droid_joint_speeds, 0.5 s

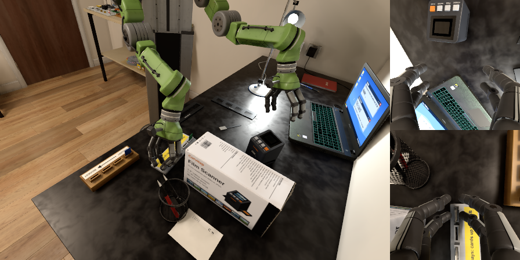R joints -23 29 -3 61 136 82 -45, 639 -53 787, 41 -18 -89, -63 -77 -13, 13, tips 18 -14 147, 18 15 147, -18 15 147, -18 -15 147. L joints 24 -20 69 53 30 -98 24, 523 400 894, 31 15 -94, -90 -29 -34, 100, tips 18 58 146, 18 -58 147, -18 -58 147, -18 58 147. Torso joints 759. Base. Camera 1058 -51 1303, -73 17 -66, 15 99 8

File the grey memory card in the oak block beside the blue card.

[0.00, 0.00, 0.00, 0.00, 0.00, 0.00, 0.00, 1.00, 0.000, 0.020, -0.002, 0.000, -0.018, 0.001, 0.000, -0.021, 0.000, 0.000, 0.018, 0.001, 0.00, 0.00, 0.00, 0.00, 0.00, 0.00, 0.00, 0.21, 0.000, 0.000, 0.000, 0.000, 0.000, 0.000, 0.000, 0.000, 0.000, 0.000, 0.000, 0.000, 0.000, 0.000, 0.000, 0.000]
